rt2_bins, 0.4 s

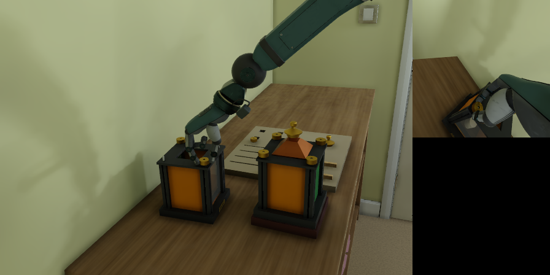R 632 -347 954, -2 -1 -100, 86 -51 -1, 8, tips 11 31 124, 18 63 126, 6 45 70. Base. Camera 910 433 1353, -32 -87 -38, -93 37 -6

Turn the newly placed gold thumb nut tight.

0 128 128 128 128 128 128 216 123 110 132 126 145 132 128 128 128 128 128 128
